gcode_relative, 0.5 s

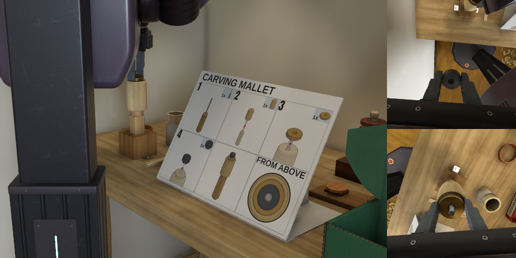R 367 -111 235, 4 2 -100, 93 -36 2, 43. L 305 61 421, 0 0 -100, -78 -62 0, 30. Base. Camera -1010 -226 470, 96 -3 -27, -3 -100 1

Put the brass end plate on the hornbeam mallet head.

T1 G91 G1 X0.1 Y1.2 Z-2.0 A-1.3 B1.3 C0.0 S56.2
T2 G91 G1 X-0.3 Y0.5 Z0.1 A0.0 B0.0 C0.0 S20.4
